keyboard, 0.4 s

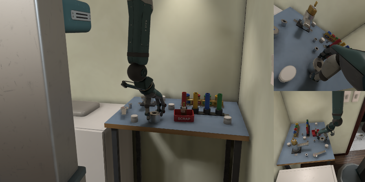R 66 353 982, 0 100 0, 70 0 71, 56, tips 15 11 124, 21 82 125, 4 82 125. Base. Camera 1231, -1 24 97, 100 3 0

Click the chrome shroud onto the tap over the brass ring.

> x14 thumb 0 6 0 index 0 -7 0 middle 0 -8 0
